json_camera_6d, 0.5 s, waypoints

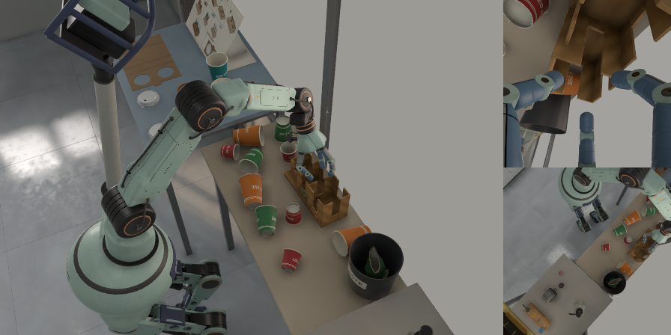R 218 12 1624, 34 84 42, 91 -41 10, 58, tips 0 -37 146, 32 19 146, -32 18 147. Base. Camera 1437, -6 -63 -77
{"arm": {"position": [0.218, 0.012, 1.624], "rotation": [-0.257, -0.350, 0.901, 0.905, -0.413, 0.097], "gripper": 0.058, "thumb": [0.000, -0.037, 0.146], "index": [0.032, 0.019, 0.146], "middle": [-0.032, 0.018, 0.147]}, "base": [0.000, 0.000, 0.000]}

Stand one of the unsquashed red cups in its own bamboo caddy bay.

{"arm": {"position": [0.144, -0.086, 1.785], "rotation": [0.118, -0.267, 0.956, 0.917, -0.341, -0.208], "gripper": 0.057, "thumb": [0.000, -0.036, 0.146], "index": [0.032, 0.019, 0.146], "middle": [-0.032, 0.018, 0.147]}, "base": [0.000, 0.000, 0.000]}
